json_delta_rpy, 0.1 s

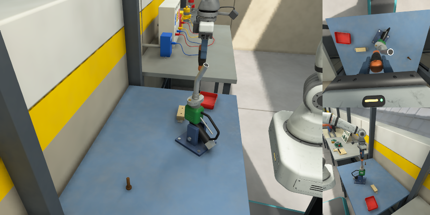R 463 -83 401, 0 -1 -100, -9 100 -1, 32. Base. Camera 383 816 744, 22 -81 -55, -97 -26 0

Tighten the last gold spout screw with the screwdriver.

{"arm": {"position": {"x": 0.0, "y": -1.1, "z": 0.5}, "rotation": {"roll": 0.0, "pitch": 0.0, "yaw": 12.3}, "grip": 0.21}}
